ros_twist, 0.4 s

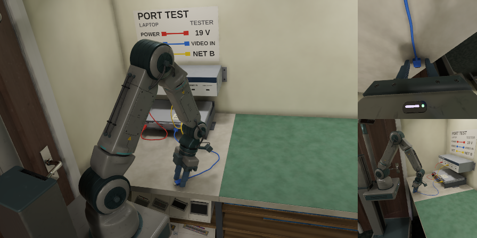R 372 -50 15, -30 21 -93, -57 -82 0, 41. Camera -371 -529 781, 74 45 -49, 47 -88 -9

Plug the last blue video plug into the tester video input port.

twist: {linear: {x: 0.000, y: 0.000, z: 0.000}, angular: {x: 0.01, y: 0.00, z: -0.01}}
gripper: {position: 0.001}
